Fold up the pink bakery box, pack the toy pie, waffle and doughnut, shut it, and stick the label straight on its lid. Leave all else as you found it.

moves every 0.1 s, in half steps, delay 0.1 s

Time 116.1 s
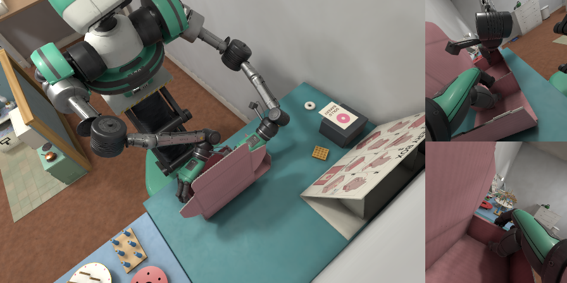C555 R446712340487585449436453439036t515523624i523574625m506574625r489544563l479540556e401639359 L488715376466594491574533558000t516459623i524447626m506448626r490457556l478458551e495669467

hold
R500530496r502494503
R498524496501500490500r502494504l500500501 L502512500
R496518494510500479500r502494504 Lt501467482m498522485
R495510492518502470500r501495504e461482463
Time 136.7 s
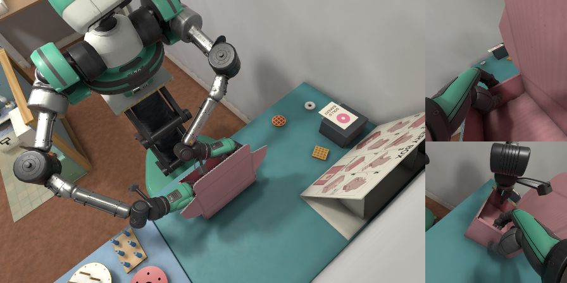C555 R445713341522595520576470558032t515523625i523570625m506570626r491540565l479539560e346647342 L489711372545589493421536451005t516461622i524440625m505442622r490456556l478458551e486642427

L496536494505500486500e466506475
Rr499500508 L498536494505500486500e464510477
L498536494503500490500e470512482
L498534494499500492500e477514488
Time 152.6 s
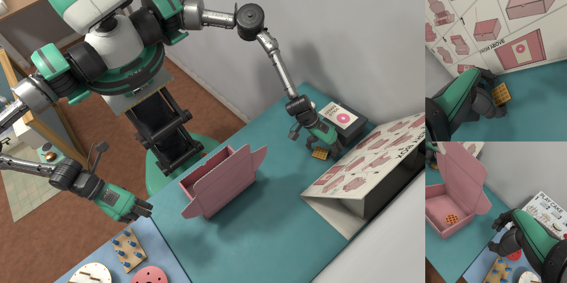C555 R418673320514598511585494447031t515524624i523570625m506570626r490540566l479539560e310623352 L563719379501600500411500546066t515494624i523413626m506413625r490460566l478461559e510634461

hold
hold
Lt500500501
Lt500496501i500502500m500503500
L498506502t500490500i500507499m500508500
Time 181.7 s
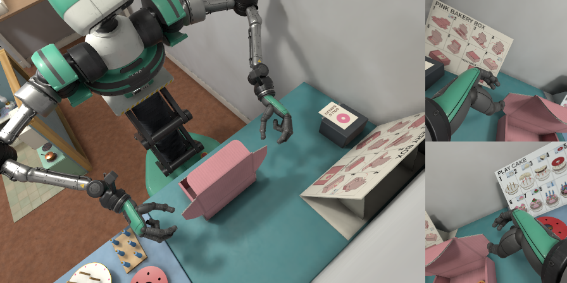C555 R439679311585550515517500402040t515520624i524575625m506574625r490540566l479539560e315633349 L518678372464550421409499541039t515480625i523426626m506426625r490460566l478461560e509633502

hold
hold
hold
R498500502 L498500498
R496498502
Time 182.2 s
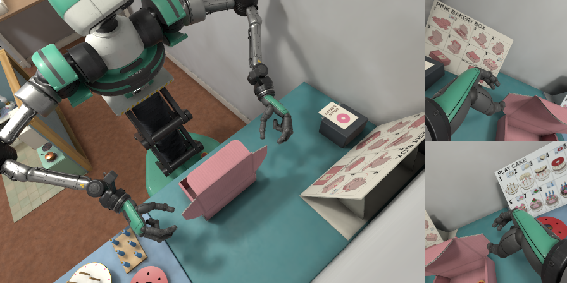C555 R439679311585550515517500402040t515520624i524575625m506574625r490540566l479539560e315633349 L517678372465550421409500541040t515481625i523426626m506426625r490460566l478461560e509633501

L498500500
hold
hold
R535496509500490500500t500501500i500499500m500499500 L484498477500506500500t500497500i500502500m500502500
R564494517500482500500t500505500i500495500m500496500 L468498454500512500500t500494500i500506500m500505500
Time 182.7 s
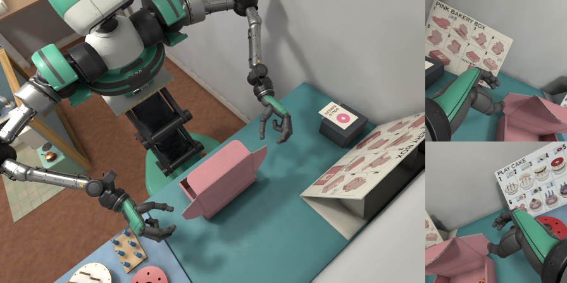C555 R438679311585550515517500402040t515520624i524575625m506574625r490540566l479539560e315633349 L517678372465550421409500541040t515481625i523426626m506426625r490460566l478461560e509633501

R560498519500484500500 L466500455500512500500t500494500m500505500
R538500519500490500500i500495500m500496500 L471500470500510500500t500494500i500506500m500505500
R517496515500494500500t500503500i500495500m500496500 L483498487t500495500i500506500m500505500
R505496508i500495500m500496500 L492496497t500495500i500506500m500505500
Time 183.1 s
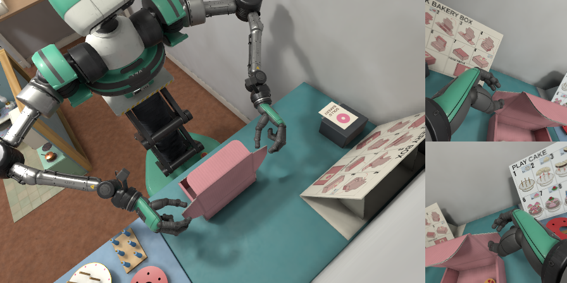C555 R450679315583550525528501404031t515524624i524570625m506571625r490540566l479539560e323633345 L511678363458550424412500548028t515474625i523432626m506431626r490460566l478461560e511634494

Rt500503500i500495500m500496500 Lt500495500i500507500m500506500
Rt500503500i500495500m500496500 Lt500495500i500507500m500506500
Rt500503500i500495500m500496500 Lt500495500i500507500m500506500
Rt500503500i500495500m500496500 Lt499494500i500507500m500506500
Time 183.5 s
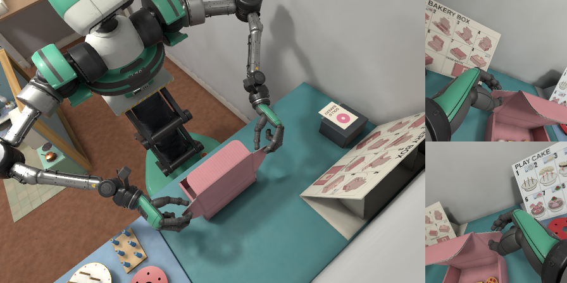C555 R450678316583550525529500404023t515527624i524564625m506566625r490540566l479539560e324633345 L509678363458550424413500549014t516468625i524440626m506438626r490460566l478461560e511634493

Rt500503500i500495500m500496500 Lt499494500i500507500m500506500
Rt500503500i500495500m500496500 Lt500494499m500506499
Rt500504500i500494500m500495500 Lt500494499i500504499m500506499
Ri500494500m500495500 Lt501493498i499506498m500503498r500500499
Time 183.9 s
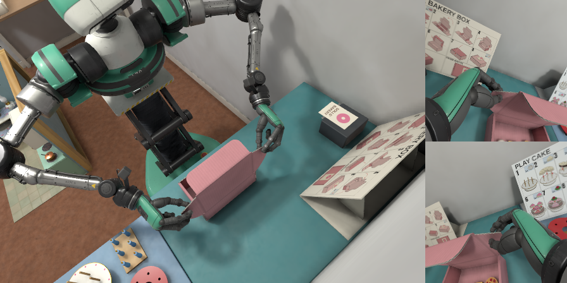C555 R450678316583550525529500404014t515530624i524558626m506561625r490540566l479539560e324633345 L510678363458550424413500549002t515463625i524447626m506444626r490460566l478461560e511634493

Rt499504500i500494499m500495500 Lt502482493i498510496m499507496r500500497l501500498
Rt499504500m500495500 Lt503473487i496514494m499511493l501500497
Rt500504500i500498500m500495500 Lt504471486i495515493m499513493r500500497
R498500502t500504500m500496500 L500500502t504472487m499513493r500500497l501500497
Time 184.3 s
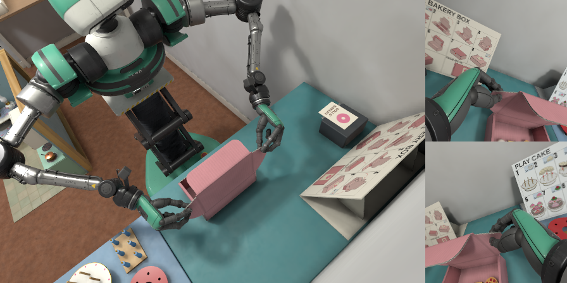C555 R450678316583550525529501404003t515535624i524551625m506555625r490540566l479539560e324633345 L509678363458550425413500549000t515461624i525449626m506446625r490460564l479461558e511634493

R493502511500508500500t501509497i498496498m500496497r500500499l500500499 L493502511502492500500
R488502519500516500500t502519493i497491496m499492495r500500497l500500497 L486502519502482500500i499516493r500500497l500500498
R486500523500528500500t503527488i496488494m499488492l501500497 L484504519500472500500r499500497l500500498
R490500521500538500500t503525489r500500497 L483504515500462500500
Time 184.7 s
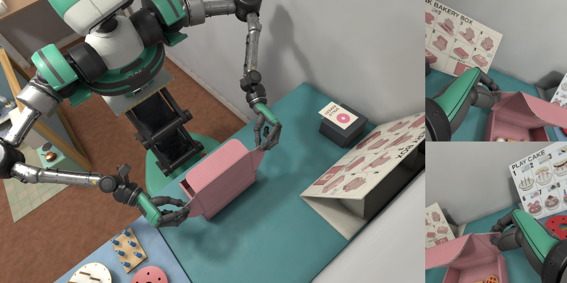C555 R449678318584550521524500403000t515537624i523550625m506553625r490540565l479539559e322635346 L508678365462551423410499544000t513460624i520449626m506446625r491460561l479461555e510635495

R492502521500546500500t504525489i497488495m498486493r500500497l501501497e520522496 L481502512500454500500i496513494r500499497l500499498
R494502525500550500500m497485492r500500497e537522489 L477500512500450500500
R496502528500548502500r500500497 L475500510502452500500
R498504530500542504500m503484491r500500497l500500498 L471502508504456502500t506473488i498514494m499515492r499499499l500499498e499526438
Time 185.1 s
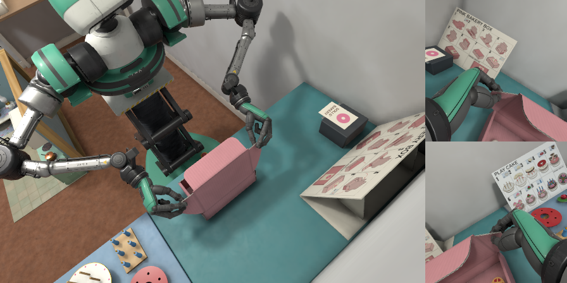C555 R447678322586550493492500400000t512538623i523548625m502554626r490540561l479540555e325639345 L505678367488551415401500514000t513460624i522450625m507445626r490459558l479460553e510640491

R503502532503532508500 L468502505506466501500e497522436
R507502532505522508500r500501497l500500498 L466500501508476499500e497518444
R508502523502512506500 L476500500506488500500t506475488i498516493m495516491r500499499l500499499
L488500497
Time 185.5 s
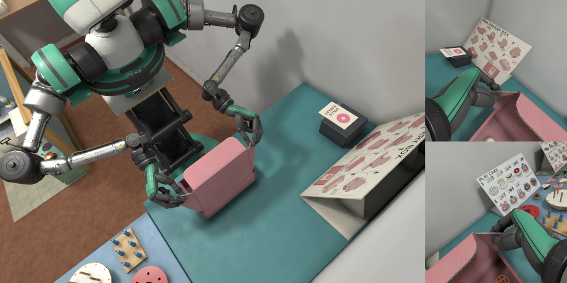C555 R446679327580553472467500406000t514539623i524549625m505553625r490540558l479540553e336644343 L500678369510554417401500488000t514459624i522448626m510445626r490458557l478459551e510645480

Ri496487494r499501499l500501499 L494500497
Lt507472487m497510494
Lm498509495r500499500
R506502505t504522490i498488494m500487492r500501499l500501499 L498502498t507473488i502514494
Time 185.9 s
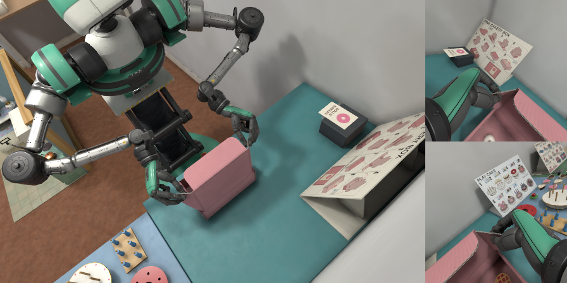C555 R446678328579554470465500406000t514539623i522550625m505552625r490542557l478541552e338645343 L499678369511555417401500487000t513461624i517450625m507449624r490458556l478458551e509646478

R511502515502500504500t504519492i499490495m500489493 L488502495504498502500t507477491i503513495m500509495
R516502525505500508500t503517493i498491496m499490494r500501499 L475502492508496503500t507480492i503511495m499507496
R523500530505500510500t501515494i497492496m498491495 L469502489510498503500t506482493i502511495
R523504532505498510500t501514495i497491497m501493497 L467502487508500501500t503484494i499512495
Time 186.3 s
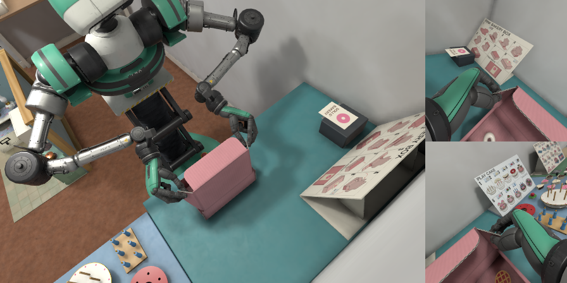C555 R447679330577556470463500407000t516539623i525551625m505551624r490542556l478542551e340646343 L497678369512557419401500485000t515460624i522448626m507448624r490457556l478458550e509646475

R515514537502498504500t500514495m501495497 L461512495502502500500t501485494m499506497
R505526542500496496500t498514495m500497498e507536511 L458522507494502500500t500484494m499504498e486538497
R496536545497494490500m500497498e490550521 L461532517488502499500t497484494i496515494m500502499e481552516
R491542541495494486500t499515495m500495498e480552526 L463538519484504499500e480552528
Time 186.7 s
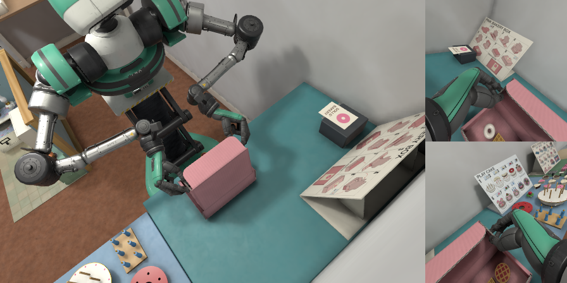C555 R448680336576557468462500408001t518537624i526555627m506551624r490543556l478542551e344650343 L491680369514558420401500483000t520462625i525445627m506450623r490457556l478458550e507651472

R493548535495492484500t499514495i496487495e472546528 L467542519482508499500t497484495m500501500e479546536
R493550531495490484500e468542529 L471544516482510499500t497485495e479540540
R494552527497488484500e466540531 L475546514484510499500e479538540
R496550524497488484500e466536531 L479546512484510499500e477534540
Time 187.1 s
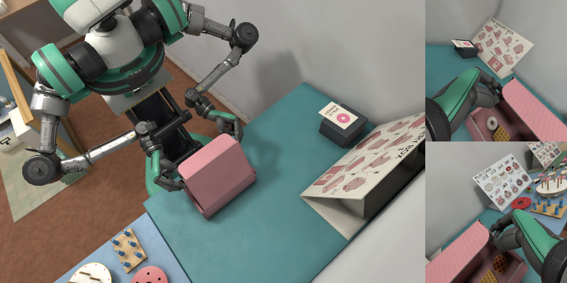C555 R444687343582545466462499407003t517536624i526556627m507552625r490543556l478542551e338659349 L485687375515546413401500484002t518463625i526444627m506448624r490457556l478458550e503660479

R498544520497486486500e468528531 L483542509484512499500e479526540
R497540516497484488500e464526531 L485536507486514499500e483518538
R501538512499482490500e459528539 L488532503488518501500e480520544
R501534508499482492500t503516495i495488496m498491495e457528544 L492528503492518501500e474524550
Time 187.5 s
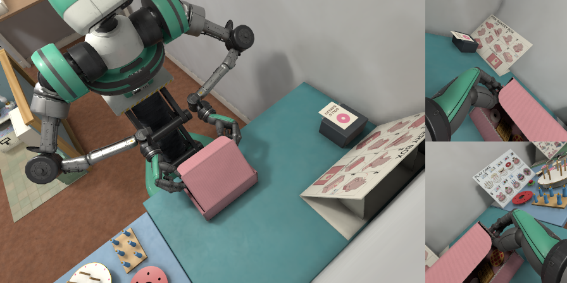C555 R441694346589534469467499405005t516535625i526556627m507554626r490543556l478542551e331666356 L483694378511535407401500488003t517464625i526443627m506448624r490457556l478458550e499666487

R503522508e472516528 L492518501496514500500e481516534
R504514506502490502500e489504511
R506506505
Lt501483494
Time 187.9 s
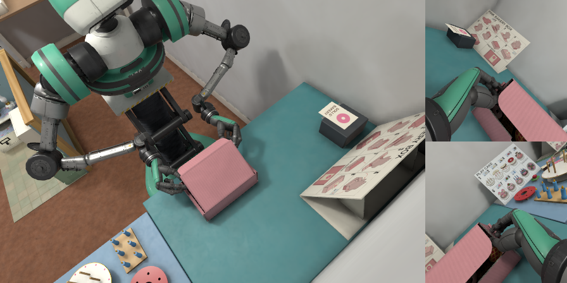C555 R441698346592530474473499404006t516534625i525556627m506554625r490543556l478542551e325670362 L482698379505531405400500495004t517464626i526443627m506448624r490457556l478458550e495669494

Rt503513496i498491497m500493497 Lt501487496i496514496m500502499
Rt501504499i499497499m500498499 Lt500496499i498505499m500501500
Rt500499500i500501500m500501500 Lt500501500i500499500m500499500
Rt499499500m500501500 Lt499501500i500498500m500498500
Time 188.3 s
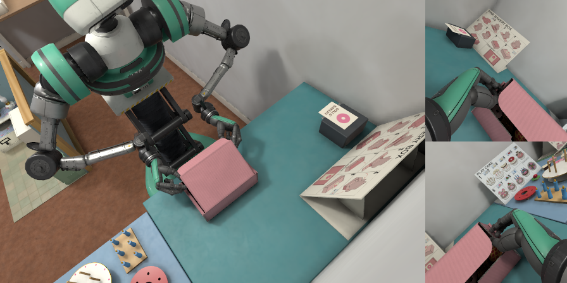C555 R441698346592530475474500404007t517533625i525557627m506554626r490543556l478542551e325670362 L482698379504531405400500496005t518465626i526442628m506449624r490457556l478458550e495669494

Rt499498500i499501500m500502500 L498500496t499502499i501495500m500497500
Rt499497500i499501500m500503500 Li500497500m500497500
Rt500495500i499505499m500507500r500499501l500499501 Lt499504499i500493499m500494500r500501501l500501501
Rt500491499i499513498m500511500r500497503 Lt498509499i498488497m500488501r500500503l501503503
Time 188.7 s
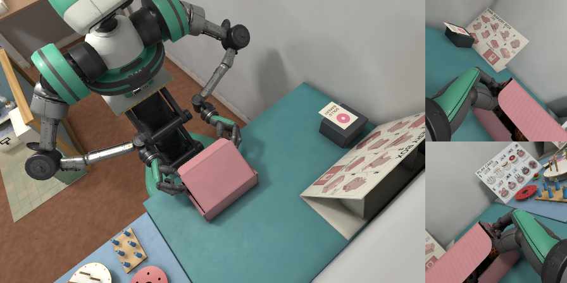C555 R441698347592531476475500403013t516530625i525561628m506557626r490543556l478542551e324670362 L482698379503531405400500497010t517468625i526441628m506445624r490457556l478458550e495669494

Rt499489499i499514496m500514500r500498506l501498505 Lt498512499i498488494m500484501r500501505l500501504
Rt499493500i499514496m500511500l501499504 Li499481495m500486501r500501503l501502504
Rt499497500i499506498r500500503l501498504 Lt499505500i498485496r500502506l501501505
Ri500499501r500500502l500499504 Li499496501l501501504
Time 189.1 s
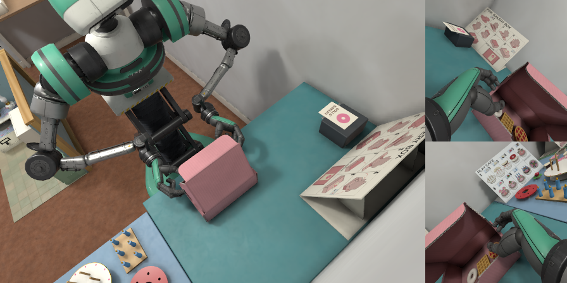C555 R441699347592531477476500403039t515520625i523577624m506571626r490540561l479540555e325670362 L481698378503531405400500497039t515479624i524422623m506429625r490458560l478461555e495669494

Rt500501500i500495502r500500502l500500504 Li500506503r500501504
R498498496500494500500r500500502 L504498502500506500500i501509503r500500502
R495496492500488500500r500500502e476484498 L508496503500512500500l500500501e506486524
R493496493500478500500r500500502e460480505 L508494505500522500500r500500501l500500501e503480542
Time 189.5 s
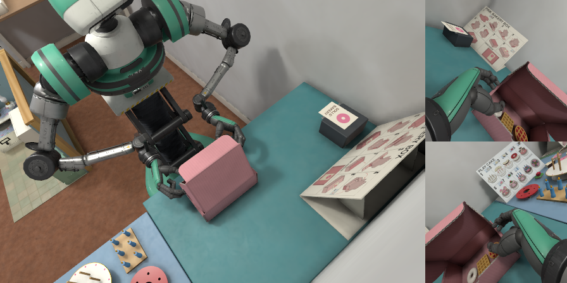C555 R441698347593531480479500402037t515521625i523573625m506573626r490540564l478539559e324669361 L482698378500531405400500500039t515480624i524425625m506427625r490459565l479461558e495668495

R490498497500468500500r500500502e449474512 L505498508500534500500e502474554
R488498499500460498500e443470517 L503498512500540500500e499468558
R486498501500458498500e448474522 L501500514500542500500e493472557
R484498503500460500500e454480524 L499498516500540500500e488476553
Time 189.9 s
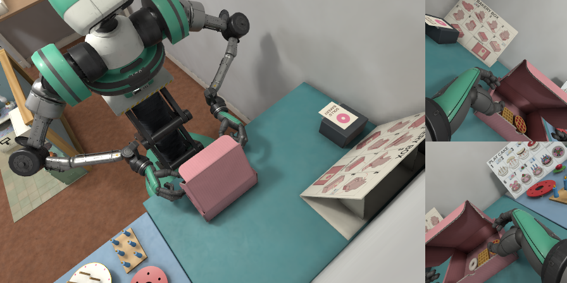C555 R439698347595531503503500400037t515521625i523573626m506573626r490540566l478539559e314664363 L482697380477531408403499524039t515480624i524427625m506427625r490460566l479461559e496663505

R480498504500464500500e460484525 L500498520500536500500e486482545
R476498498500472500500e466490527 L506498524500528500500e483488542
R469496491500482500500e468494529 L516496529500518500500e479492540
R454492476500490500500e463492537 L533492537500510500500e474490546
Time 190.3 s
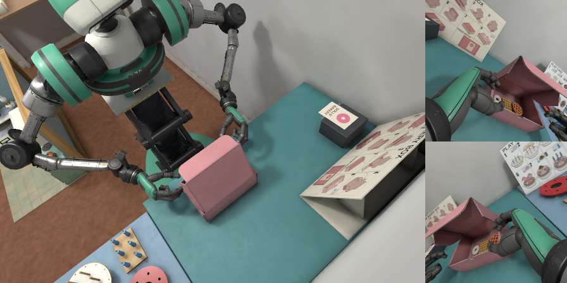C555 R435698348592531525527500404037t515521625i523573626m506573626r490540566l478539559e305661369 L482697385455532416412499547039t515480624i524427625m506427625r490460566l479461559e493659515

R449482462496498502500e464482531 L552486546502502498500e474480550
R484454455475502510500e490454477 L568482551512492481500e503440538
R526426454452504522500e518440432 L578480550523484462500e534400519
R543418456448506528500e529448433 L580480542527484458500e546386502
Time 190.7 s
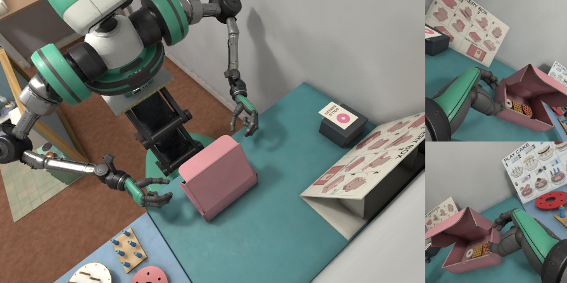C555 R429691340589539523529489405037t515521625i523573626m506573626r490540566l478539559e300655371 L494694395460541418411505546039t515480624i524427625m506427625r490460566l479461559e490652525

R534432477466506527500 L567486531523490464500e532412495
R526438498482504524500 L552486524518494472500e506456505
R523442506488504523500 L548486524516494475500e488488521
R527442508488504523500 L552486526518496474500e482500524
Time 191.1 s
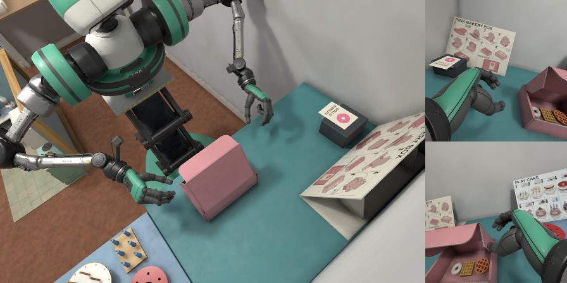C555 R436677335581559508529473408037t515521625i523573626m506573626r490540566l478539559e306646360 L508692402478562425411519542039t515480624i524427625m506427625r490460566l479461559e496635525

R544444520491496535500 L571488530522500472500e482500522
R566444541496488552500 L591484533526506470500e487490517
R581452560495476565500 L603482538529508467500e497478508
R587474563488462571500 L610482539531510467500e504476502
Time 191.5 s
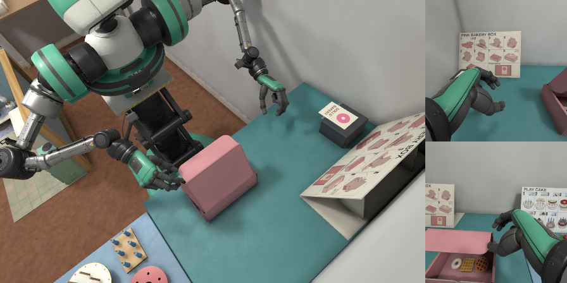C555 R446666341559580508541478411037t515521625i523573626m506573626r490540566l478539559e320649351 L525690410491577437417529548039t515480624i524427625m506427625r490460566l479461559e492634530

R593488559484456572500 L612480539531512467500e509480493
R595494556484454572500 L611480537531514467500e511486491
R587494555484456568500 L612480539533514467500e513492487
R553496536488472543500 L614482543535514465500e516496481
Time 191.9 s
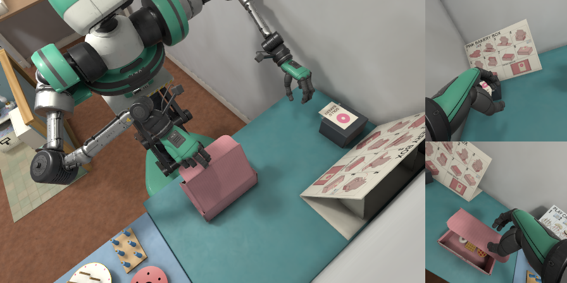C555 R464665353508599508573500431037t515521625i523573626m506573626r490540566l478539559e360645342 L549687419506590457430534563039t515480624i524427625m506427625r490460566l479461559e494629529

R519496514 L608480539533514465500e516498477
L566486525520508478500e513500485
L521492508507502491500
hold
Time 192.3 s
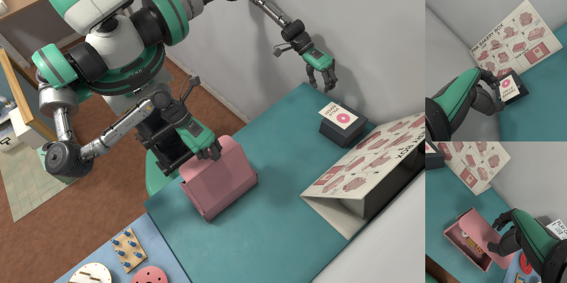C555 R468664357494600504578507437037t515521625i523573626m506573626r490540566l478539559e374640343 L568684426520594473442533574039t515480624i524427625m506427625r490460566l479461559e497629525

R500498500
L500500502
hold
R503508494500502500500
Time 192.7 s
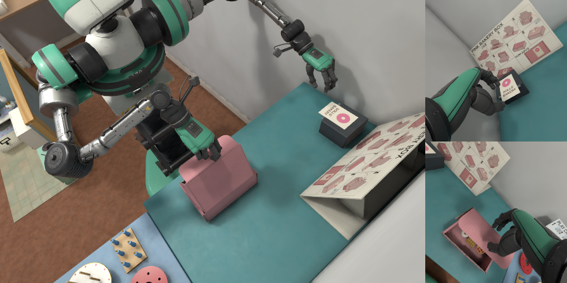C555 R468664356495600504577507437037t515521625i523573626m506573626r490540566l478539559e374641343 L568684427520594473442533574039t515480624i524427625m506427625r490460566l479461559e497629525

R511520483500506500500
R511530483500508500500
R504534496
R493538509
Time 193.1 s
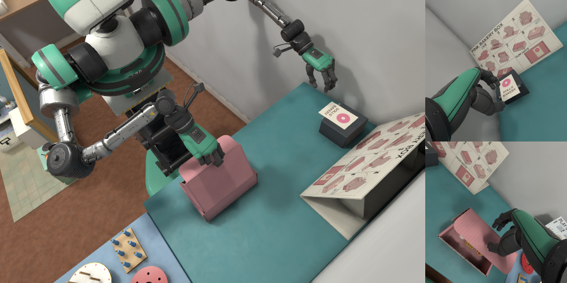C555 R469669354495600505575507434037t515521625i523573626m506573626r490540566l478539559e375642344 L568684426520594473442533574039t515480624i524427625m506427625r490460566l479461559e497629525

R485538517
R482542522i501499500
R482546524i501497500
R484550523
